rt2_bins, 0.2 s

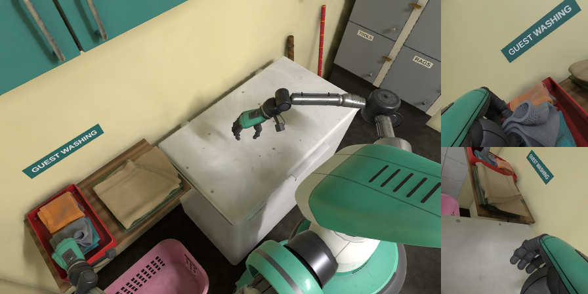R 511 -102 1001, 5 6 -100, 59 80 8, 50, tips 15 14 124, 21 79 125, 4 79 125, -13 80 122, -28 81 109. L 585 621 925, 57 3 -82, -81 -13 -57, 0, tips 11 -42 121, 16 -60 125, 6 -45 62, -10 -43 56, -22 -42 51. Base. Camera 29 359 1906, 46 -32 -83, -61 -79 -4

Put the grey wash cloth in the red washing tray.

0 128 128 128 128 128 128 123 128 128 128 128 128 128 128 128 128 128 128 128 128 128 128 129 129 129 128 130 128 255 126 136 135 126 121 135 128 128 129 128 129 130 128 128 128 128 128 128
